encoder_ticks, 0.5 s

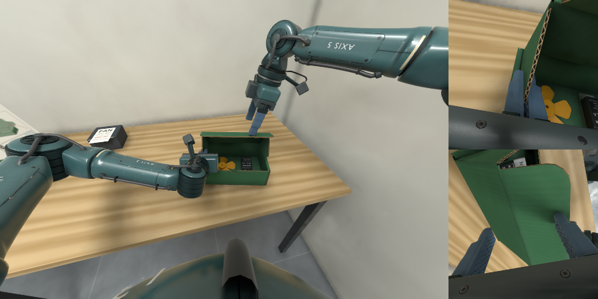R joints 114 21 -102 76 -60 82 -40, 515 -49 242, -1 23 -97, -100 -4 0, 77. L joints 80 34 -105 122 4 -89 104, 520 108 111, 93 5 -37, 6 -100 1, 2. Torso joints 316. Base. Head 4 40. Camera 113 6 473, 76 5 -64, 7 -100 0
3341,2292,884,2917,1370,2980,1593,77,2961,2440,854,3434,2097,1040,3229,2,316,0,0,2048,2093,2505

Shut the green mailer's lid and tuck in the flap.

3305,2304,867,2956,1339,2934,1604,78,2965,2439,860,3426,2128,1048,3217,0,316,0,0,2048,2093,2505
